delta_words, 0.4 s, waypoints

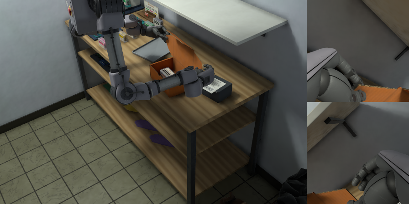R 175 998 1482, -21 25 95, 98 0 21, 26, tips 15 26 125, 22 68 126, 5 68 126, -13 68 121, -32 68 109. L 19 1012 1840, 65 26 -72, -74 0 -67, 0, tips 15 -39 123, 21 -50 125, 5 -51 125, -11 -52 121, -28 -48 109. Base. Camera 1205, -4 63 78, 100 6 0

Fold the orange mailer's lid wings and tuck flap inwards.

R right 3 down 2 away 11 tipaway 0 open 1t500500500i500500500m500501500r500500500l500500500 L right 0 tipaway 0t506466482i498522489m500509496r500505498l500500500 B500500500
